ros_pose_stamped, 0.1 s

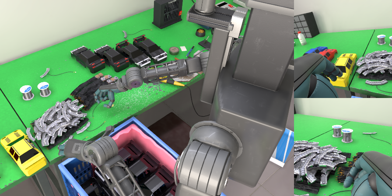R 621 -165 54, 12 54 -84, 98 -17 3, 13, tips 18 27 106, 18 67 108, 6 44 74, -10 40 66. L 490 163 176, 21 -34 -92, -96 -25 -13, 96, tips 15 12 123, 21 -106 124, 4 -106 125, -13 -107 122. Base. Camera 2 641 1078, 31 -65 -70, -90 -44 2
right_pose: {position: {x: 0.6210, y: -0.1653, z: 0.0535}, orientation: {x: -0.731, y: -0.619, z: -0.228, w: 0.174}}
right_gripper: {position: 0.0128}
right_thumb: {thumb_x: 0.0176, thumb_y: 0.0274, thumb_z: 0.1063}
right_index: {index_x: 0.0176, index_y: 0.0669, index_z: 0.1077}
right_middle: {middle_x: 0.0062, middle_y: 0.0435, middle_z: 0.0738}
right_ring: {ring_x: -0.0097, ring_y: 0.0402, ring_z: 0.0659}
left_pose: {position: {x: 0.4903, y: 0.1625, z: 0.1756}, orientation: {x: 0.766, y: -0.610, z: 0.192, w: 0.067}}
left_gripper: {position: 0.0960}
left_thumb: {thumb_x: 0.0150, thumb_y: 0.0120, thumb_z: 0.1231}
left_index: {index_x: 0.0211, index_y: -0.1056, index_z: 0.1242}
left_middle: {middle_x: 0.0040, middle_y: -0.1062, middle_z: 0.1253}
left_ring: {ring_x: -0.0126, ring_y: -0.1069, ring_z: 0.1215}
base: {forward: 0.0000, left: 0.0000, turn_left: 0.000}

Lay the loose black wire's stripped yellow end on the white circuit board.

right_pose: {position: {x: 0.6252, y: -0.1507, z: 0.0433}, orientation: {x: -0.727, y: -0.630, z: -0.214, w: 0.169}}
right_thumb: {thumb_x: 0.0175, thumb_y: 0.0275, thumb_z: 0.1063}
right_index: {index_x: 0.0177, index_y: 0.0673, index_z: 0.1081}
right_middle: {middle_x: 0.0062, middle_y: 0.0440, middle_z: 0.0733}
right_ring: {ring_x: -0.0097, ring_y: 0.0402, ring_z: 0.0654}
left_pose: {position: {x: 0.4901, y: 0.1618, z: 0.1754}, orientation: {x: 0.766, y: -0.610, z: 0.192, w: 0.067}}
base: {forward: 0.0000, left: 0.0001, turn_left: 0.000}
